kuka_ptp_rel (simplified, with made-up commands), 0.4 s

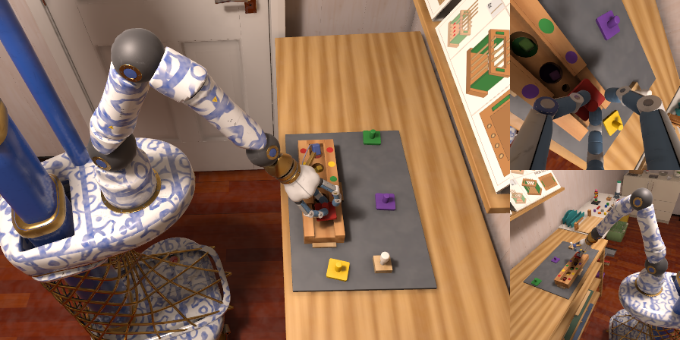R joints 38 21 9 125 -60 -1 115, 515 -238 99, 54 -23 -81, 2 -96 28, 20, tips 0 -16 147, 20 11 146, -13 8 147. Torso joints 535. Base. Camera 203 -817 1093, 14 59 -79, 95 -31 -6

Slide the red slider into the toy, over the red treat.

PTP_REL {A1 -4.13, A2 0.05, A3 -5.11, A4 0.75, A5 0.78, A6 -2.31, A7 -0.28}
GRIP(5.5)
